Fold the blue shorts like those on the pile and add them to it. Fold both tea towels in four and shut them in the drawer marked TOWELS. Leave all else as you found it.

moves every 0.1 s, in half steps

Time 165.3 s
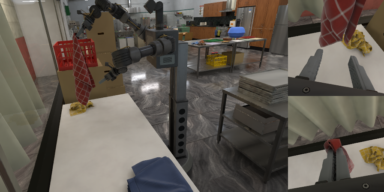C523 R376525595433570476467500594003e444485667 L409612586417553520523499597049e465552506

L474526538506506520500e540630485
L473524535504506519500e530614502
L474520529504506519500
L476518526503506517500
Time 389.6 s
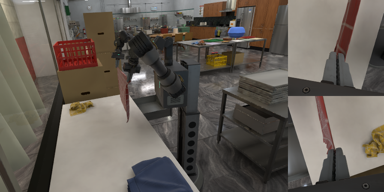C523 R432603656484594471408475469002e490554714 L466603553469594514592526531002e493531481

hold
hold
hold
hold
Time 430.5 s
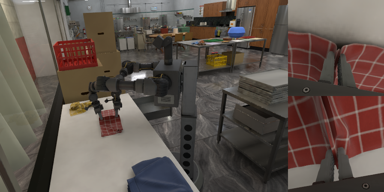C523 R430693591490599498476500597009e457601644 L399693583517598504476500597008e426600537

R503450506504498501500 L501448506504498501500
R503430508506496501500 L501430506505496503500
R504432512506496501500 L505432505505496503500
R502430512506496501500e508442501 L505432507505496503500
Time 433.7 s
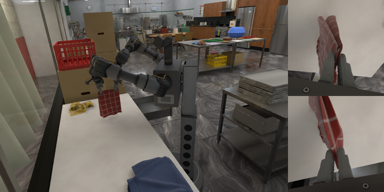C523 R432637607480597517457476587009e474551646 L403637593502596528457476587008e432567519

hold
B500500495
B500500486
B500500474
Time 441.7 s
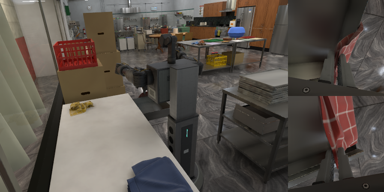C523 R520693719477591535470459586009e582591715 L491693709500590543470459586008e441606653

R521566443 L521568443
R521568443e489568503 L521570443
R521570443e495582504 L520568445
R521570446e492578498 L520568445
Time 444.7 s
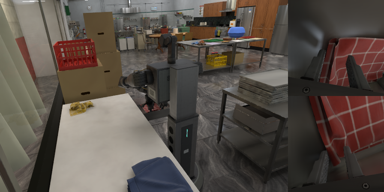C523 R533729685478592531469463587036e576632710 L503729674500592540469462587040e446637650

hold
R503494495 L503494495
R505482487498500499500 L507482488498500499500
R505468482 L510468483e508476514
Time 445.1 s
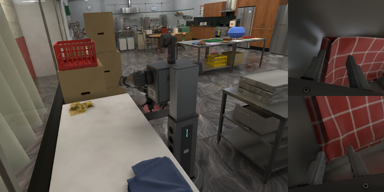C523 R533728684478592531469463588040e576632710 L504728673501592539469463587040e446636650

R505458480497500498500 L508458482497500498500e509466517
R504452484 L504452484496500500500
R506448490497500498500 L501448487496500500500
R504442493495500497500 L497442489494500499500
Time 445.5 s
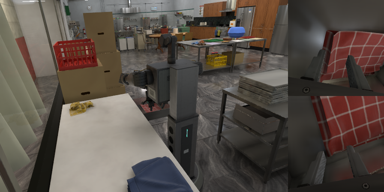C523 R534719680478593529469465588040e571625710 L505719670501593537468465588040e448629653

R506432494490500497500 L493432492490500497500
R505422496489500496500 L489424491487500495500e479424504
R508414498487500495500 L484416491487500495500e482400504
R509412500487500495500 L483412490486502497500e478390502
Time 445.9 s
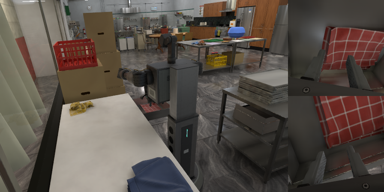C523 R535705680481596522468472591040e573611713 L503705668504595530468472590040e444615654

R511416501487498495500 L479414488486502497500e473398492
R511420504488490493500 L472416489487504499500
R514424508491480491500 L463420488488506500500
R519430515497474489503e549426507 L451426489491510504503
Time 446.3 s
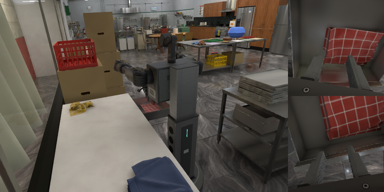C523 R538689680484598514461481590040e581595715 L497688666506597522470480593040e438597651

R526432524497470489500e558430503 L442428488491510504500
R532434529497470489500e570438502 L433430488490512506500
R535434536497470489500e575446501 L424428489490512506500
R535442536496472491500e573454497 L422436488492510507500
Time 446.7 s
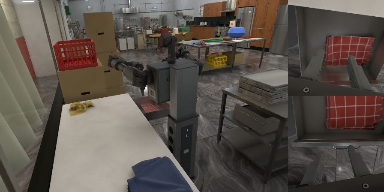C523 R543676686489599509443486581043e593583715 L485674664504599516478485596043e427584641

R531452534498476492500e564464497 L426446488493508505500
R528464527498482495500e550472493 L439458491494508503500e463460447
R522474522498486495500 L453468494495506502500e479456456
R516484516 L470480497e493460471
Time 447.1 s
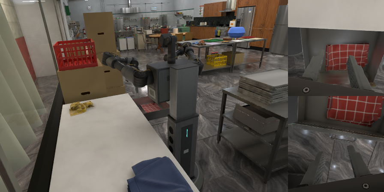C523 R549668691492599506432490572043e604577714 L472665662502599511483489598043e419575630

R507492508499496497500 Le500480488
L497498501499500502500
hold
R500502500
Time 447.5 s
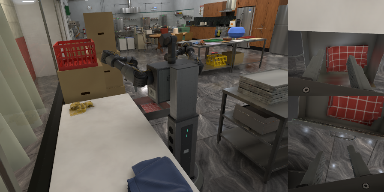C523 R550667693493600506430491571043e605576714 L471664662502599510484490598043e419572629

hold
hold
B500500503
B500500514
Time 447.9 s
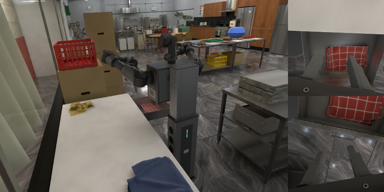C523 R550667693493600506430491571043e605576714 L470664662501599511483490598043e419572629

B500500530
R497500498 L498500496 B500500546
B500500559
R495498497500498500500 L496500495 B500500569
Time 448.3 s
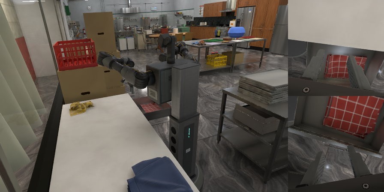C523 R534667691492600505421491560043e589576719 L460664649500599511470490595043e415572613

B500500575
B500500576
R500500500 L500500500 B500500574
B500500568
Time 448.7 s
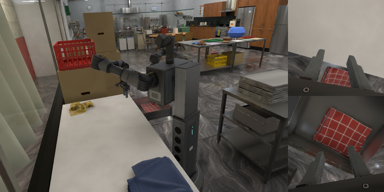C523 R511667684491600503410491542043e559576724 L447664628498599510450490586043e411572583

B500500559
B500500547
B500500532
R504500502 L502498503 B500500516
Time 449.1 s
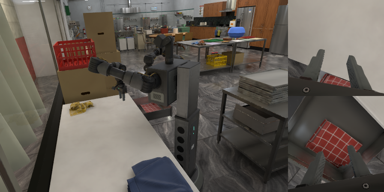C523 R498667678491600502405491530043e538576723 L442664614497599510440490579043e412573563

B506500510
R505500504 L503500505 B519500517
R498500504 L499502503 B535501533
B548502547
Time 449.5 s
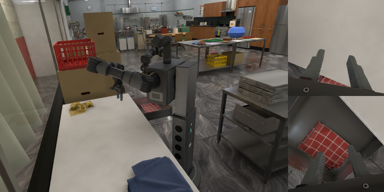C523 R486666680490599501403490524043e526576727 L434664613495599510435489575043e408572560

B557503555
R492502498 L492502498 B560503558
L501498497 B558503556
B551502549
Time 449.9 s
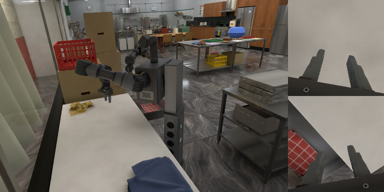C523 R449667681491600500401491508043e483576733 L409664607494599509424490564043e393572550

B540502538
R504500501 B524501523
hold
R511496501501502502500 L508494500
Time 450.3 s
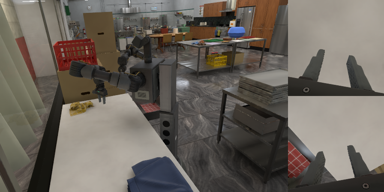C523 R437667681491600499400491502043e462576735 L401665604494599509420490560043e387573544

L509494501
R504498501
hold
hold
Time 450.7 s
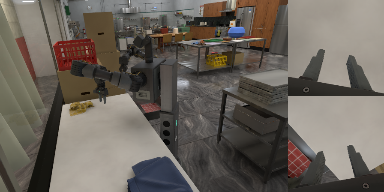C523 R438667681491600499400491503043e463576735 L401664604494599509420490560043e387572545

hold
hold
hold
hold
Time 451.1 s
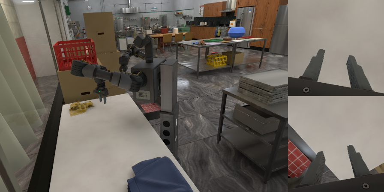C523 R438667681490600499401491503043e463576735 L402664604494599509420490560043e387572545

hold
R475500493499514503500 L476500503496506501500
R452500488497528503503 L454500508491512505500
R436500482495536504500 L437502513489514505500
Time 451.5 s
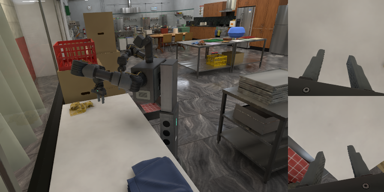C523 R432667679489599499402489515046e461577733 L396664605492600505424491564043e387573546

R434500483495536504500 L435504512489516505503
R434500483495536506500 L433504512489516505500
R438500483496536508500 L435502512489516505500
R438500483494536508500 L435504514487514506500e504492541
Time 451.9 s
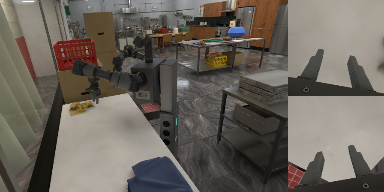C523 R420667676485599499409487539046e456578728 L383665607490599499431494572046e387573551

R436500484494536506503 L433504514487514506500e511478551
R435500485495536506500 L431506515489516505500e513478550
R435500485495536506500 L429504515489516505500
R434500483495536506500 L431506513489516505500
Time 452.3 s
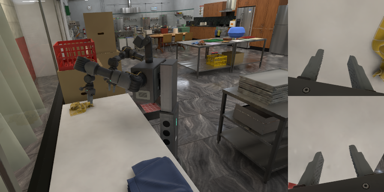C523 R407667673482598500421486560049e451580722 L370666610486599492439498579046e389570560

R434500483494536506500 L429506514490516507500
R435502485492536507500e479506471 L429510515490516509500
R435504485490536507503e479512473 L426510517493518511500
R435508485488534508500e480518475 L426514517493520513500
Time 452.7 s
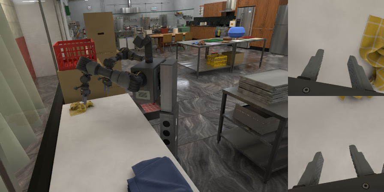C523 R394668670478598499439487578052e446582716 L356668613480597488449500586046e389573569

R435512485488532508504 L424518517494522514500
R434518483488532508500 L424524519494522514500e498538534
R433520485486534509500 L420526520496520514500e494548529
R435526485485534507500 L420530520496520514500e493558525
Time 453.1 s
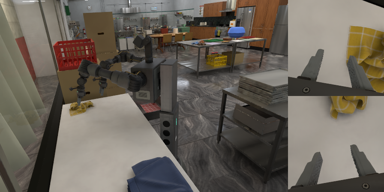C523 R381671667473596496459492591054e442588711 L340672617470595488462499592046e389580576

R435526485485532507500 L422532520496520514500e495560533
R443526486487528506500 L431530519495520512500e500554527
R451520490492524507500 L440526514495516512500e501550523
R464516492494520506500 L455520512497512509500e501542516
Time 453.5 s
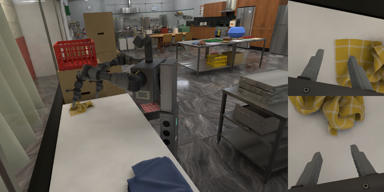C523 R370676664468595494476498597054e439594706 L327678620461592489473500596046e389590582

R475512493495514504500 L469514509498508507500e502532512
R486506496 L483506505
hold
hold
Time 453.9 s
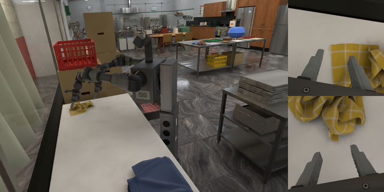C523 R367677664467594493481500598054e437596704 L324679621459591490476500597046e389595584

hold
hold
R491530497501506496497 L491526499500496500500
R481560493501510489492 L482552497500492500500
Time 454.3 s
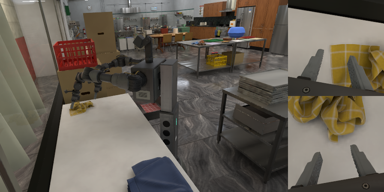C523 R367680663469595494483500599054e437597703 L323682621459591489474500597046e389596585

R476580491502512485500 L478568496500490500500
R477568493502512487492 L478560496500490500500
R486558494503510489500 L486550496500492500500
R490546495502508493500 L494542500501494502500
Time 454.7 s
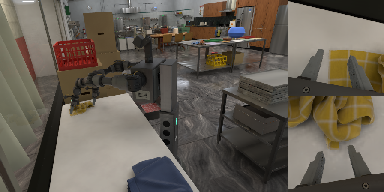C523 R363693662477597497490500600044e432607689 L320693620461591487468500595046e392609592

R493540498 L496534499
R492536496 L496534499
R495530497 L496526499
R496520499 L498520501
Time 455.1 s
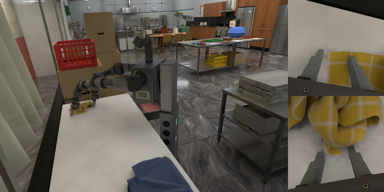C523 R361700662478597498491500600044e432613683 L319700620460591486468500595046e395617596

R498510501 L498510501
R499506498 L500508500
hold
hold
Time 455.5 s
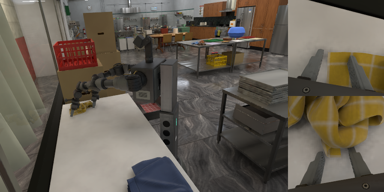C523 R361701661478597498491500600044e432614682 L319700620460590487468500595046e396619597

hold
R498500501500500500492 L502504499499500498490
hold
hold
hold
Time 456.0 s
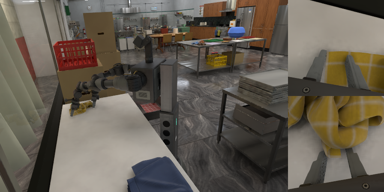C523 R361701661478597498491500600036e432614682 L319700620460591487468500595036e396620597

R500500500500500500490 L501504497500500500490
hold
hold
hold
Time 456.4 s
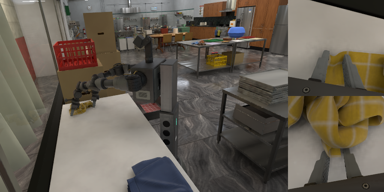C523 R361701661478597498491500600026e432614682 L319700620460591487468499595026e396619596

R500500500500500500490 L501504497497500499490
hold
L501504497
hold
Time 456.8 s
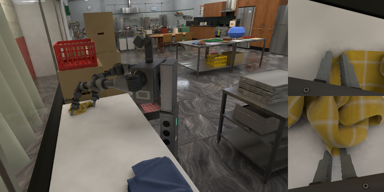C523 R361701661477597498491500600016e432614682 L319700620460591486468500595016e397620598

hold
R498500501500500500492 L501504497500500500492
R498500501500500500492 L501504497500500500492
R500502500500500500495 L501504497500500500495
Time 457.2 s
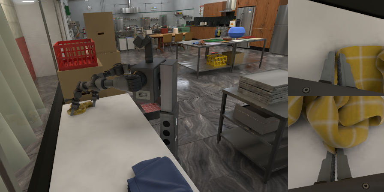C523 R361701661477597498491500600002e432614682 L319700620460590487468500595007e396619597

hold
hold
R500502500 L501504497499500498500
hold
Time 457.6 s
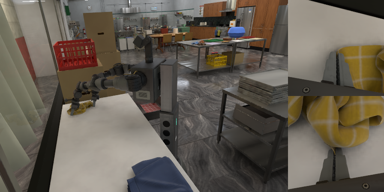C523 R361701661477597498491500600002e432614682 L319700620460591487468500595002e396619597

hold
hold
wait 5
R504488501 L508492493
R511474501 L516478491
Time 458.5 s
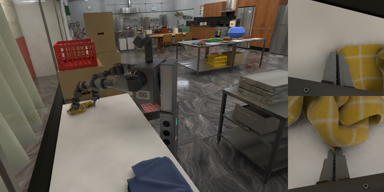C523 R362700662477597498491500600002e432613683 L320700619460591486468500595002e395618596

R515464500 L520466492
R516464499e504466526 L523462493
R515466500 L519466494
R513472500 L517472493
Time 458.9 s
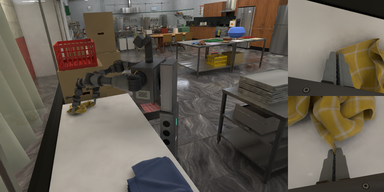C523 R365693662477597498491500600002e432607688 L323693618460591486468500595002e390607587

R508480500 L511482495
R506486498499500498500 L508486498
hold
hold
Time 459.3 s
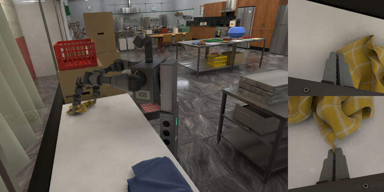C523 R366691661478598498491500600002e433605690 L325691617460591486468500595002e388604584

L502500499
hold
hold
hold
R508474498504490501500 L508474500508492500500
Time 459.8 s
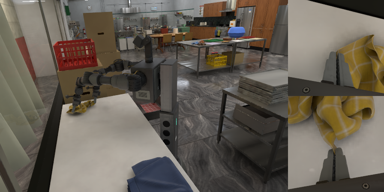C523 R366691661478598498491500600002e433605690 L325691617460591486468500595002e388604584

R515450495507480502500 L518450499514486498500
R520430496509474501500 L525430494518482497500
R524432495508472500500 L531432491518482497500
R522432495508472500500 L529432491520482496500
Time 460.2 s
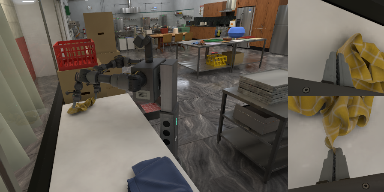C523 R370678660477597500474494596002e434597693 L330678616463592493457490590002e385595574

R523434499511472501500 L527432492520482496500
R523432499511474501500 L528432489520482496500
R525432499509474501500e514440510 L532432488518482497500
R525430501508474500500e519426507 L533432486518482497500e503448449
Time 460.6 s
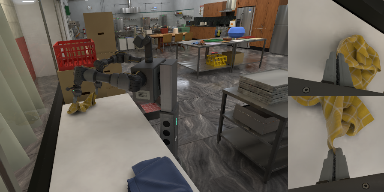C523 R374665660476597502457488590002e436586696 L335665614465594501446479582002e384587562

R526432502508474500500e523424507 L533432486517482495500e511436455
R526430502507474502500e526432515 L535432485517482493500e514432456
R528432504503474503500e529444525 L536430482514484490500e516434457
R529430506501474502500 L538430480512484490500e518442457
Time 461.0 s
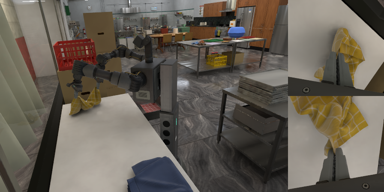C523 R379652661474597501443484580002e441573699 L342652611469595507436474572002e386574553

R531432505501476502500 L540432479512484490500e520444456
R533430506503476501500 L542432479514484490500e523444453
R533430506503476503500 L545430476513486488500
R536430508501476504500 L546430473513486488500e526454448
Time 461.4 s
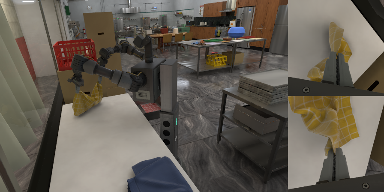C523 R385638662473596498431482570002e447563704 L350638607475596512427473563002e391564544

R535428510501476504500 L546430471514484490500e530452447
R537430512503474501500 L546430471512484490500e532454446
R539430511503474501500e548446521 L547430471512484490500e531462444
R541430512503476501500e556440518 L549430468514484490500e537458445
